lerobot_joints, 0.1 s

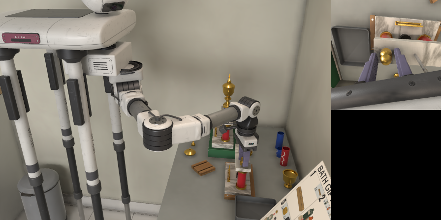R joints 63 90 -91 110 -91 89 -151, 706 -70 154, 0 -1 -100, -31 95 -1, 34. Torso joints 665. Base. Camera 625 -1096 856, -19 88 -44, 98 20 -3
{"j1.pos": 63.4, "j2.pos": 90.0, "j3.pos": -91.1, "j4.pos": 110.1, "j5.pos": -90.8, "j6.pos": 89.2, "j7.pos": -151.3, "grip.pos": 31, "t1.pos": 664.8, "forward.pos": 0.0, "left.pos": 0.0, "turn_left.pos": 0.0}

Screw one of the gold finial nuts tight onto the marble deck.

{"j1.pos": 63.4, "j2.pos": 90.0, "j3.pos": -91.1, "j4.pos": 110.1, "j5.pos": -90.8, "j6.pos": 89.2, "j7.pos": -151.1, "grip.pos": 12, "t1.pos": 664.8, "forward.pos": -0.2, "left.pos": 0.0, "turn_left.pos": 0.0}
